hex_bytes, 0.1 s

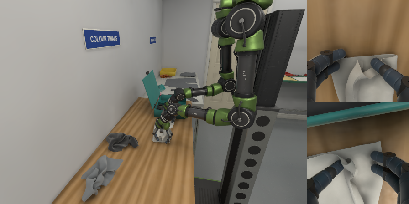R 118 615 1104, 0 100 0, 96 0 -27, 41, tips 0 -30 146, 12 28 147, -12 28 146. L 54 616 849, 0 100 0, -97 0 24, 44, tips 0 29 146, 12 -28 147, -12 -36 145. Base. Camera 1494, 0 38 92, 100 0 0

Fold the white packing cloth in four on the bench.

806814800800800800AF48008008008008008008008008007FC7ED800800800800B838007CC7ED8008247F38008407FE800800800
